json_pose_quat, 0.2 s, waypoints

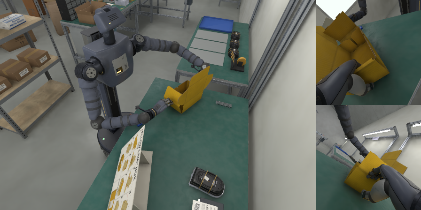R 451 61 873, 12 72 -69, 10 68 73, 43, tips 16 27 125, 20 82 127, 4 88 125, -12 92 122, -28 94 107. L 508 371 816, 2 2 -100, 11 99 2, 10, tips 15 -34 125, 21 -57 123, 4 -61 124, -13 -67 121, -27 -59 109. Base. Camera 909 -684 1797, -40 56 -72, 80 59 2
{"right": {"position": [0.451, 0.061, 0.873], "rotation": [0.033, 0.070, 0.916, 0.394], "gripper": 0.043, "thumb": [0.016, 0.027, 0.125], "index": [0.020, 0.082, 0.127], "middle": [0.004, 0.088, 0.125], "ring": [-0.012, 0.092, 0.122], "little": [-0.028, 0.094, 0.107]}, "left": {"position": [0.508, 0.371, 0.816], "rotation": [0.010, 0.057, 0.998, 0.009], "gripper": 0.010, "thumb": [0.015, -0.034, 0.125], "index": [0.021, -0.057, 0.123], "middle": [0.004, -0.061, 0.124], "ring": [-0.013, -0.067, 0.121], "little": [-0.027, -0.059, 0.109]}, "base": [0.000, 0.000, 0.000]}

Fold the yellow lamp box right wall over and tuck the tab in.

{"right": {"position": [0.454, 0.082, 0.873], "rotation": [0.034, 0.069, 0.909, 0.410], "gripper": 0.062, "thumb": [0.015, 0.007, 0.124], "index": [0.021, 0.086, 0.126], "middle": [0.004, 0.086, 0.125], "ring": [-0.012, 0.084, 0.122], "little": [-0.028, 0.091, 0.108]}, "left": {"position": [0.507, 0.373, 0.804], "rotation": [-0.002, 0.055, 0.998, 0.011], "gripper": 0.000, "thumb": [0.015, -0.040, 0.123], "index": [0.021, -0.059, 0.124], "middle": [0.004, -0.062, 0.124], "little": [-0.027, -0.060, 0.109]}}
